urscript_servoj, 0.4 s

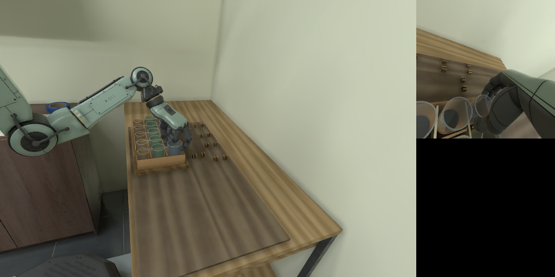R joints 30 8 108 -33 -96 53, 457 -333 906, 0 -1 -100, -4 -100 1, 55, tips 20 17 149, 31 91 150, 9 91 150, -13 51 67. Torso joints 699. Base. Camera -159 -619 1331, 84 21 -50, 30 -95 10
servoj([0.5205, 0.1423, 1.8900, -0.5699, -1.6714, 0.9212])
rq_move(133)
set_thumb([0.020, 0.017, 0.149])
set_index([0.031, 0.091, 0.150])
set_middle([0.009, 0.091, 0.150])
set_ring([-0.013, 0.051, 0.067])
set_torso([0.699])
set_base([0.000, 0.000, 0.0000])

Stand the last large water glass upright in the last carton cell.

servoj([0.5188, 0.1545, 1.9119, -0.5759, -1.7050, 0.9105])
rq_move(101)
set_thumb([0.020, 0.009, 0.149])
set_index([0.031, 0.100, 0.150])
set_middle([0.009, 0.101, 0.150])
set_ring([-0.013, 0.049, 0.073])
